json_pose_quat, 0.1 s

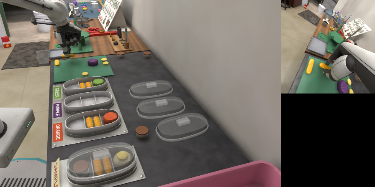R 289 488 61, 0 1 -100, -3 100 1, 5, tips 21 48 176, 22 85 178, 9 63 93, -14 58 83, -31 58 74. Base. Camera 666 -704 563, 1 84 -54, 100 -1 1
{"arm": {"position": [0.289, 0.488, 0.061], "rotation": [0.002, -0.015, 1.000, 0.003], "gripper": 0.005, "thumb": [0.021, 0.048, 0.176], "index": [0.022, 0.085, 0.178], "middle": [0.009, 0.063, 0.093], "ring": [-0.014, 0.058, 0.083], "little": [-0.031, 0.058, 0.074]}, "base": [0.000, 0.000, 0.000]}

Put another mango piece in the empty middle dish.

{"arm": {"position": [0.307, 0.445, 0.072], "rotation": [-0.002, 0.059, 0.998, -0.006], "gripper": 0.000, "thumb": [0.021, 0.054, 0.175], "index": [0.023, 0.080, 0.177], "middle": [0.009, 0.064, 0.091], "ring": [-0.014, 0.060, 0.081], "little": [-0.030, 0.058, 0.074]}}
